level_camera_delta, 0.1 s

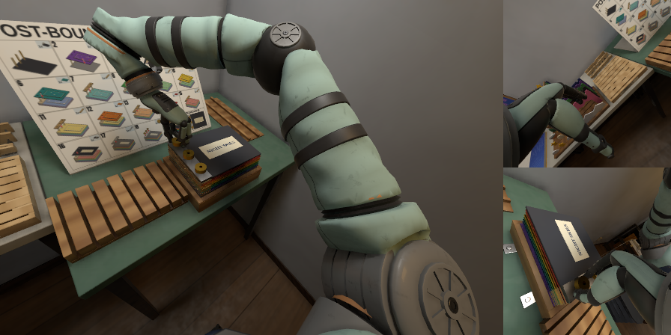R -114 294 348, 0 100 0, 93 0 -38, 10, tips 12 23 105, 13 55 105, 5 38 53. L -384 176 -74, 0 100 0, 68 0 -73, 81, tips 13 10 103, 18 -89 104, 3 -90 105. Base. Head -44 32. Camera 409, 16 69 71, 97 -22 0

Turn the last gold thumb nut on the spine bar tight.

R500500501500556500490t503512497i502487496m500500500 L500500500 B500500500
